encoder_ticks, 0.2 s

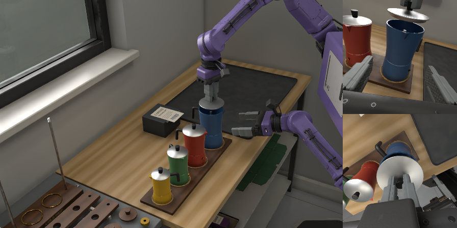R joints 141 10 32 92 -10 -73 108, 522 -107 215, -1 0 -100, -77 -64 1, 14. L joints -6 8 124 124 -64 60 28, 423 -68 121, 91 -33 -23, -34 -94 0, 94. Torso joints 695. Camera 592 1180 940, 5 -85 -52, -100 -3 -5
3658,2161,2417,3090,1932,1216,3278,14,1978,2144,3459,3463,1320,2731,2364,94,695

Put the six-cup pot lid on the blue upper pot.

3656,2160,2417,3088,1928,1222,3275,0,1979,2145,3459,3463,1322,2730,2364,94,695
